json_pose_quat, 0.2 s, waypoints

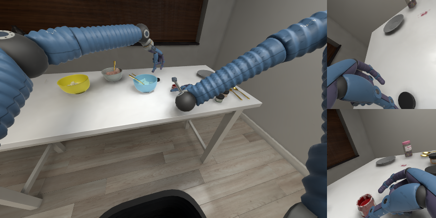R 705 -272 30, 88 19 -44, 26 -96 11, 39, tips 15 2 143, 15 79 142, 6 34 80, -9 31 71. L 906 -182 82, 0 0 -100, -50 87 0, 38, tips 16 -3 143, 15 -78 142, 6 -34 80, -9 -32 70. Camera 152 -26 377, 73 -21 -66, -25 -97 4
{"right": {"position": [0.705, -0.272, 0.030], "rotation": [0.024, -0.837, -0.138, -0.529], "gripper": 0.039, "thumb": [0.015, 0.002, 0.143], "index": [0.015, 0.079, 0.142], "middle": [0.006, 0.034, 0.080], "ring": [-0.009, 0.031, 0.071]}, "left": {"position": [0.906, -0.182, 0.082], "rotation": [0.000, 0.260, -0.966, 0.000], "gripper": 0.038, "thumb": [0.016, -0.003, 0.143], "index": [0.015, -0.078, 0.142], "middle": [0.006, -0.034, 0.080], "ring": [-0.009, -0.032, 0.070]}}

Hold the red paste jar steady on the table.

{"right": {"position": [0.723, -0.266, 0.020], "rotation": [0.025, -0.837, -0.138, -0.529], "thumb": [0.015, 0.003, 0.143], "index": [0.015, 0.080, 0.142]}, "left": {"position": [0.905, -0.181, 0.083], "rotation": [0.000, 0.260, -0.966, 0.001], "thumb": [0.015, -0.003, 0.143], "middle": [0.007, -0.035, 0.080], "ring": [-0.008, -0.032, 0.070]}}
